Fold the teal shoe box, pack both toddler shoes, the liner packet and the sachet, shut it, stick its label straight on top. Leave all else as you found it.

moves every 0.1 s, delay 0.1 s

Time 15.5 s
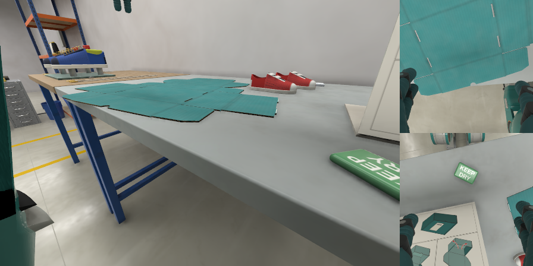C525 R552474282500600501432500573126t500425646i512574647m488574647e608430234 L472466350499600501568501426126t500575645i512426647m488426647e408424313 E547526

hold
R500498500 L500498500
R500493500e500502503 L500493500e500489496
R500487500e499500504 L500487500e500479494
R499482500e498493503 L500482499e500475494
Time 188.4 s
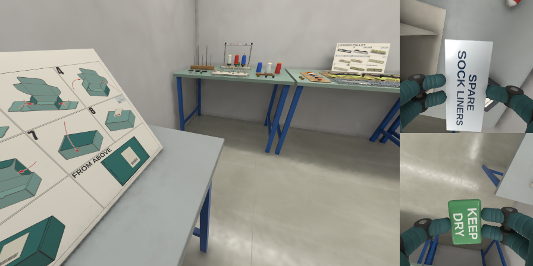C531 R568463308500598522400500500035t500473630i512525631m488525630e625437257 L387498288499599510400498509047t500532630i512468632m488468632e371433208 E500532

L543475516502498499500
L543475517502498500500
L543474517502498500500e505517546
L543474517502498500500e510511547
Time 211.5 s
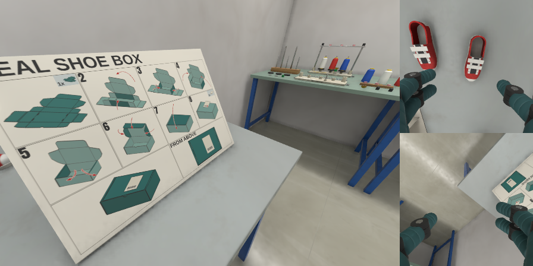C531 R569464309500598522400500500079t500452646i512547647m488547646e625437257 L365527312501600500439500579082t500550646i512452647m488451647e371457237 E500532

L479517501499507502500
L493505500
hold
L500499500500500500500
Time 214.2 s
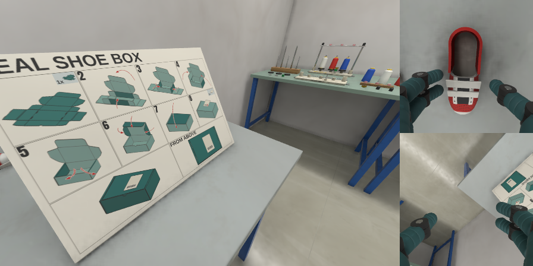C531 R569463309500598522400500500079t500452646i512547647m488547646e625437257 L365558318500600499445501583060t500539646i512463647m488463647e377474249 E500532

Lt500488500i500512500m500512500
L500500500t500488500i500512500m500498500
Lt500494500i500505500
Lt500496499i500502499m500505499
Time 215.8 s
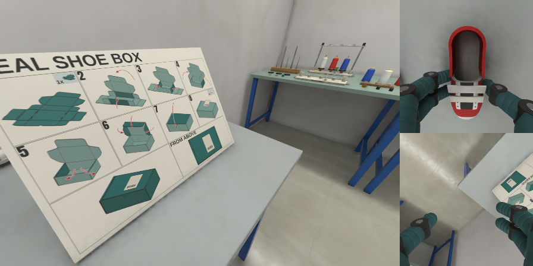C531 R569463309500598522400500500079t500452646i512547647m488547646e625437257 L365557318499600499445501583037t500528646i512475647m488473647e376473248 E500532

L499464500e497480496
L501464500e498480497
L505464499500498500500
L511466498500496500500
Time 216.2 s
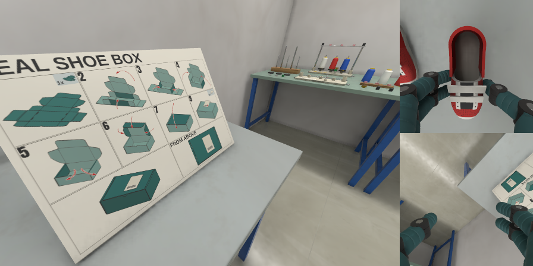C531 R569463309500598522400500500079t500452646i512547647m488547646e625437257 L365542319499600499445500583037t500528646i512475647m488473647e375465246 E500532

L521466497501493499500
L531466496502489499500
L535467495502487499500
L537467495502486498500
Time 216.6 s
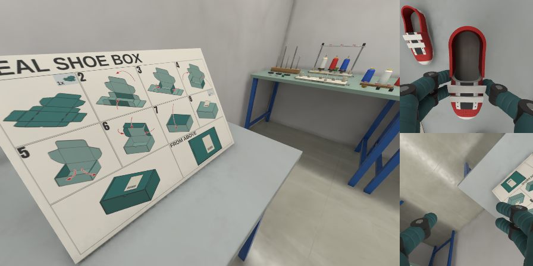C531 R569464309500598522400500500079t500452646i512547647m488547646e625437257 L372527318500600501438499578037t500528646i512475647m488473647e373458241 E500532

L537467495503486498500
L537467495503486498500
L537467495502486498500
L538468495502487499500
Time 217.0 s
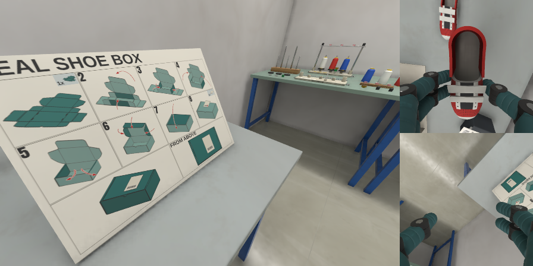C531 R569464309500598522400500500079t500452646i512547647m488547646e625437257 L390510316501600507421497561037t500528646i512475647m488473647e372452238 E500532

L538467496502487499500e504488504
L537467495502486498500
L537467495503486498500
L537467495503487498500
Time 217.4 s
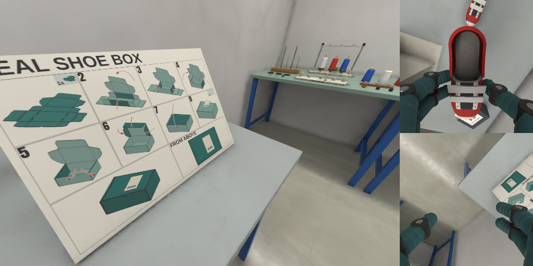C531 R569464309500598522400500500079t500452646i512547647m488547646e625437257 L407495314501599511410496543037t500528646i512475647m488473647e374447240 E500532

L538467495502487498500
L538468495502486498500
L537468496503486499500
L537467496503486499500
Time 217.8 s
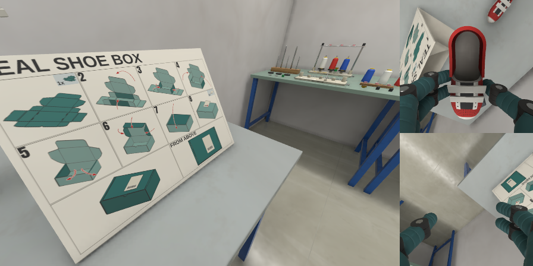C531 R569464309500598522400500500079t500452646i512547647m488547646e625437257 L424481312500599516403497523037t500528646i512475647m488473647e378443246 E500532

L538467495503486498500e519483520
L535469495502488498500
L521481497501493499500
hold
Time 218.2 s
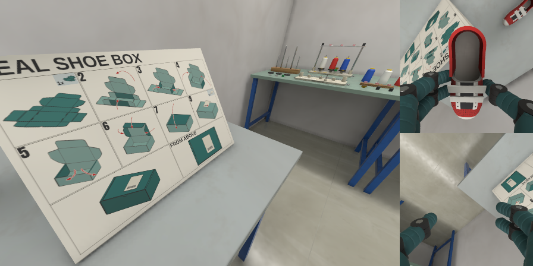C531 R569464309500598522400500500079t500452646i512547647m488547646e625437257 L440466310498598521400498503037t500528646i512475647m488473647e385437255 E500532

L500500500
hold
hold
Rt500496501i500504501m500504501
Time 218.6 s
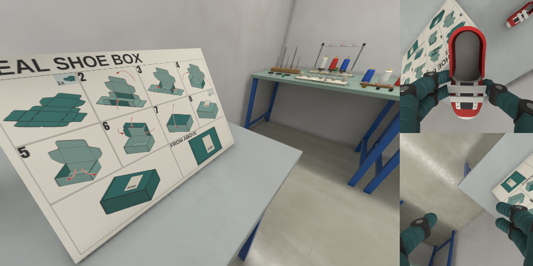C531 R569464309500598522400500500079t500452646i512547647m488547646e625437257 L442464309498598521400498501037t500528646i512475647m488473647e387436256 E500532

Rt500488502i500513502m500513502
Rt500479501i500521501m500517502
Rt500481500i500521499m500517500
Rt500485498i500515498m500515498
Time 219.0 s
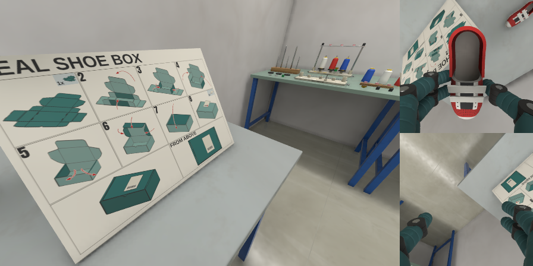C531 R569464309500598522400500500102t500440647i512559649m488559648e625437257 L442464309499598521400498501037t500528646i512475647m488473647e387436256 E500532

Rt500492498 L500500500
Rm500506499
hold
hold
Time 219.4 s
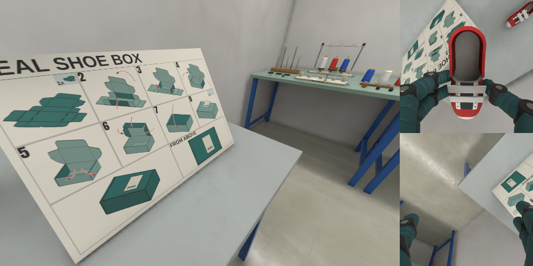C531 R569464309500598522400500500126t500426646i512574647m488572647e625437257 L442465309498598521400498501037t500528646i512475647m488473647e387436256 E500532

B499502504
B498505512
B497509520
B496513528
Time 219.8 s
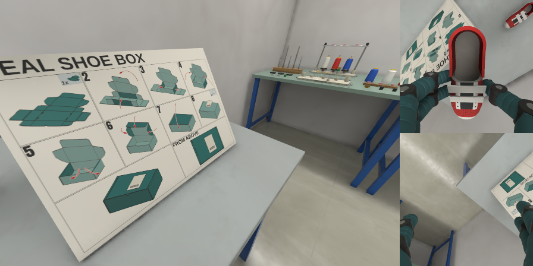C531 R569464309500598522400500500126t500425645i512574647m488574647e624437257 L442465309498598521400498501037t500528646i512475647m488473647e386436256 E500532

B495517536
B494520543
B492523550
B491526556
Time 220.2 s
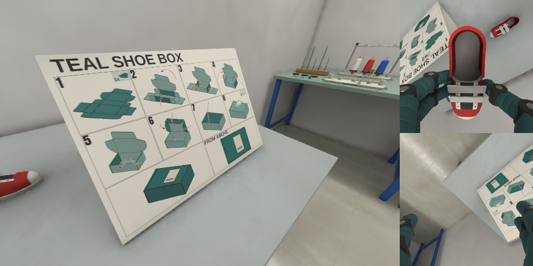C531 R569464309500598522400500500126t500425645i512574647m488574647e624437257 L442465309498598521400498501037t500528646i512475647m488473647e386436256 E500532

B490529562
B489531567
B488532571
B488534575
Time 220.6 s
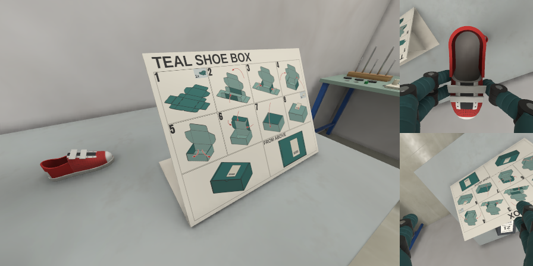C531 R569464309500598522400500500126t500425645i512574647m488574647e621437260 L442464309498598521400498501037t500528646i512475647m488473647e383436252 E500532

B488535577
B487536579
B486537580
B486537581
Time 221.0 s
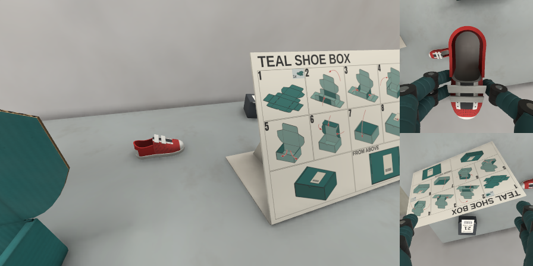C531 R569464309500598522400500500126t500425645i512574647m488574647e625437257 L442465309499598521400498501037t500528646i512475647m488473647e387436256 E500532

B486536580
B487535579
B488535576
L501500500500499500500 B488533573
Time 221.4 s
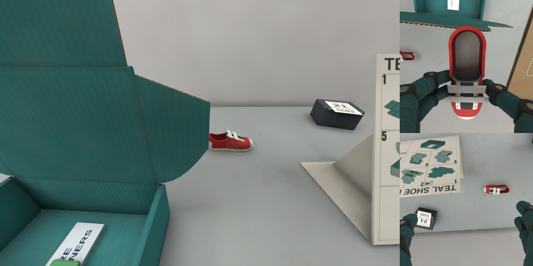C531 R569464309500598522400500500126t500425645i512574647m488574647e621437260 L442465309499598521400499501037t500528646i512475647m488473647e383436252 E500532

B489532569
B490530565
B490527559
L501499500 B491524553
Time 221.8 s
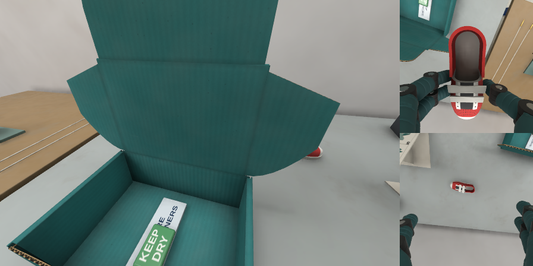C531 R569464309500598522400500500126t500425645i512574647m488574647e625437257 L442465310499598521400499500037t500528646i512475647m488473647e387436256 E500532

B493521547
B494518540
B495515532
B497511524
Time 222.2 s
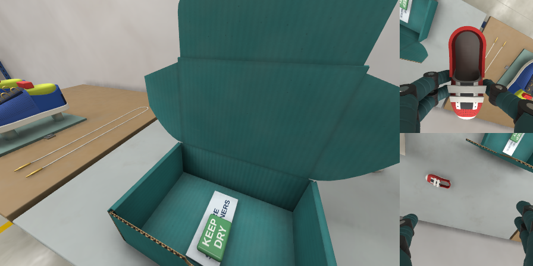C531 R569464309500598522400500500126t500425645i512574647m488574647e625437257 L442465309499598521400499500037t500528646i512475647m488473647e387436256 E500532

B498507517
B499504508
hold
hold
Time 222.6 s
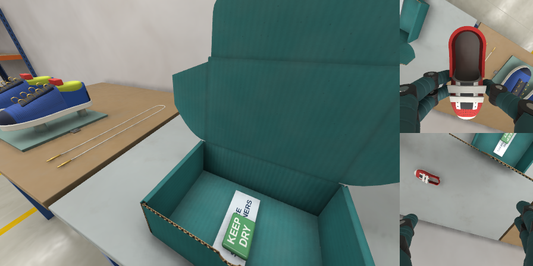C531 R569464309500598522400500500126t500425645i512574647m488574647e625437257 L442465310499598521400499500037t500528646i512475647m488473647e387436256 E500532

hold
hold
hold
R514516502499492499500t500506500i500495500m500495500
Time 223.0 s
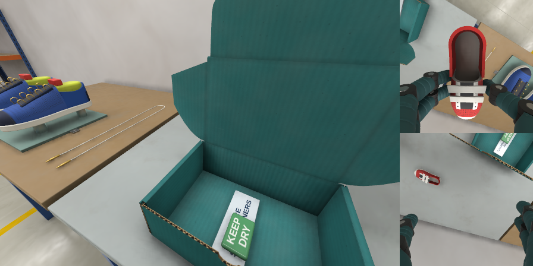C531 R569464309500598522400500500126t500425645i512574647m488574647e625437257 L442464310498598521400498500037t500528646i512475647m488473647e387436256 E500532

R528533505497485498500t500513500i500488500m500488500
R534539506497483498500t500512500i500488500m500488500
R533537505497482499500t500510500i500489500m500489500
R532537505497482498500t500507500i500489500m500489500
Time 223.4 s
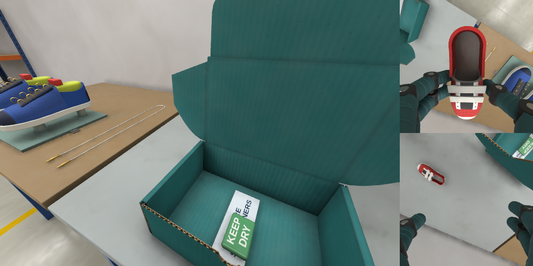C531 R580477311498598518402502479109t500437645i512562647m488562647e630443252 L442464310499598521400499500037t500528646i512475647m488473647e386436256 E500532

R532537505497482498500t500506500i500489500m500489500
R532538505497482498500t500505500i500491500m500491500
R533538505498483498500t500506500i500496500m500496500
R533537506498483498500t500505500i500501500m500501500
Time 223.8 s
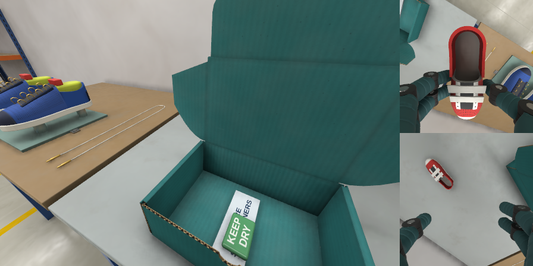C531 R595494313497599512412503453090t500444646i512551647m488551647e636449245 L442464309499598521400499500037t500528646i512475647m488473647e387436256 E500532

R532537505497482498500t500499500i500497500m500497500e504507494
R532538505497482497500t500499500i500498500m500498500
R532537505497482497500t500499500i500500499m500499500
R532538505497482498500t500506500i500498500m500497500
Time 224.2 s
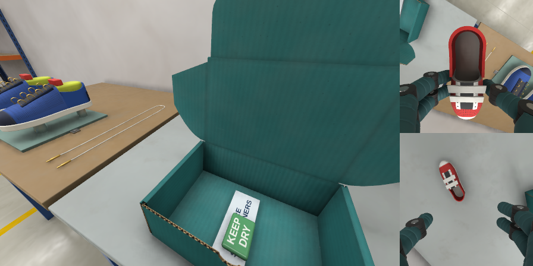C531 R609511316498600507428503431087t500445646i512549647m488549647e638453242 L442465309499598521400499500037t500528646i512475647m488473647e387436256 E500532

R532537506498482498500t500504500i500499500m500500499
R532537506498482498500t500504500i500497500m500498500
R529535505497484498500t500501500i500501500m500501500
R518521502498490498500i500501500
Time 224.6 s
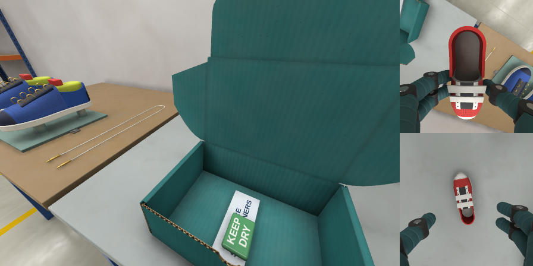C531 R623528318499600501450501414081t500450646i512548647m488548646e638460244 L442465310499598521400499500037t500528646i512475647m488473647e387436256 E500532

R506506500i500501500
hold
hold
R489516505500499500500
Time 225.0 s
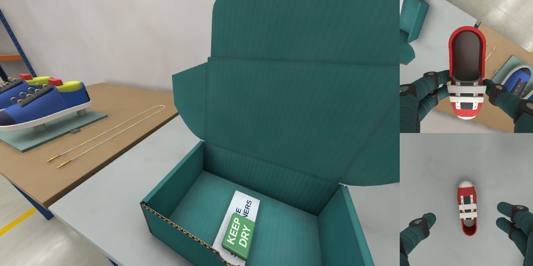C531 R626531319501600500455501411082t500450646i512549647m488548647e637462245 L442465309499598521400499500037t500528646i512475647m488473647e387436256 E500532

R479532510500498500500
R481536509
R489530505501499500500
R495517501
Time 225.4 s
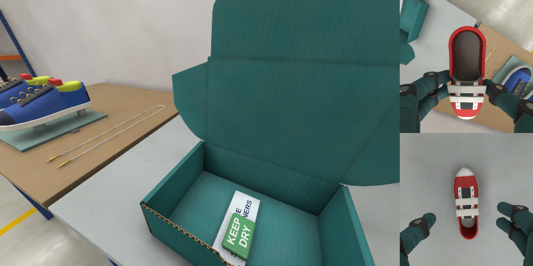C531 R620543322501600500456500410082t500450646i512549647m488548647e635468250 L442465310499598521400498500037t500528646i512475647m488473647e387436256 E500532

hold
R500500500
hold
hold
